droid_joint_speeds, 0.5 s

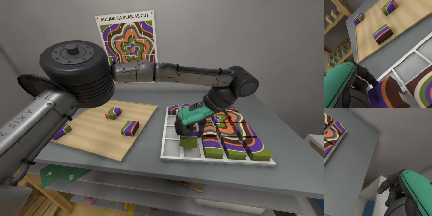R joints 152 91 -107 117 88 -87 27, 451 -380 225, 0 1 -100, 100 0 0, 40, tips 15 9 124, 15 84 125, 6 44 74, -9 40 66, -21 39 60. L joints 122 8 -108 82 102 -116 162, 494 52 93, -1 1 -100, 10 -99 -1, 34, tips 15 -13 124, 14 -79 125, 7 -45 63, -10 -43 56, -22 -42 51. Torso joints 186. Base. Head 18 21. Camera 179 28 393, 80 29 -53, 30 -95 -6

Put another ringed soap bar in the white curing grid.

[0.01, 0.00, 0.01, -0.01, 0.01, -0.01, 0.00, 0.59, 0.000, 0.000, 0.000, 0.000, 0.000, 0.000, 0.000, 0.000, 0.000, 0.000, 0.000, 0.000, 0.000, 0.000, 0.000, 0.05, -0.14, -0.13, -0.15, 0.18, 0.07, 0.09, 0.80, 0.000, 0.000, 0.000, 0.000, 0.000, 0.000, 0.000, 0.000, 0.000, 0.000, 0.000, 0.000, 0.000, 0.000, 0.000, -0.004, 0.000, 0.000, 0.000, 0.00, 0.00]
